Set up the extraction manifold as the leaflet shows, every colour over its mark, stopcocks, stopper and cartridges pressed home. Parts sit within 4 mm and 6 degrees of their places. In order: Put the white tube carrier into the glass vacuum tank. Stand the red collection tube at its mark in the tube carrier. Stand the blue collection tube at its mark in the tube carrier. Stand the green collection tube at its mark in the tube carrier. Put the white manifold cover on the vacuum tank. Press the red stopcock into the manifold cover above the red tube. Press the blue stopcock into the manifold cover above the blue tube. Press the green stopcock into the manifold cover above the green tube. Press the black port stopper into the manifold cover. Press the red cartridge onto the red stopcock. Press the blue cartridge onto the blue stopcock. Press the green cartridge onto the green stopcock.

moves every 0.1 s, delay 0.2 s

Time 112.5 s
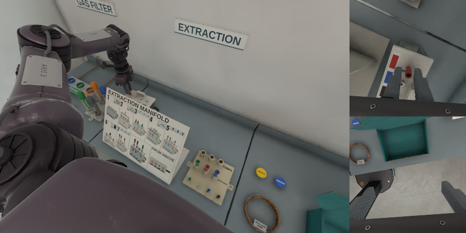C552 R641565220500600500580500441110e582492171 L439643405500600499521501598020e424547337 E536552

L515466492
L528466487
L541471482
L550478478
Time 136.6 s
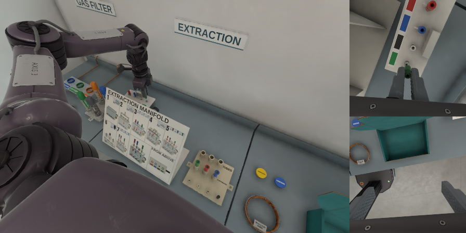C552 R641565220500600500580500441110e581492171 L463639393500600500520500598010e422546336 E536552

hold
hold
L500501499500500497500
L500503499499500494500
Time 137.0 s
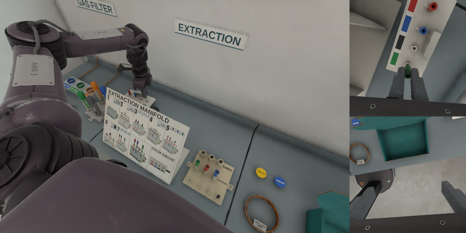C552 R641565220500600500580500441110e582492171 L463639393500600500520500598010e422545336 E536552

L500504499499500494500
L500504499
L500503498500500498500
L501503499500500499500
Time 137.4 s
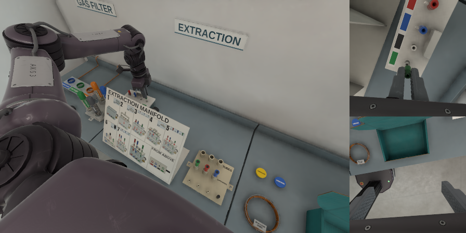C552 R641565220500600500580500441110e582492171 L463640394507600499520500598010e420547335 E536552

hold
hold
L499499498
hold
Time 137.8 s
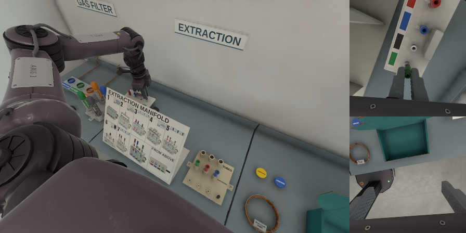C552 R641566220500600500580500441110e582492171 L463641393508600499520500598010e420547335 E536552

hold
hold
hold
L500499498
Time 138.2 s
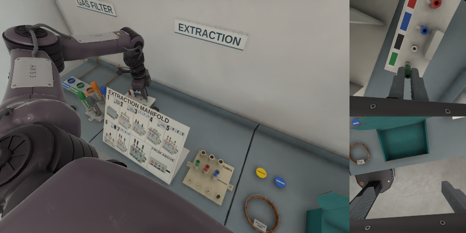C552 R641566220500600500580500441110e582492171 L463641393508600499520500598010e420547335 E536552

L499500498
hold
L499501498
L500503498
L500503499
L500502499
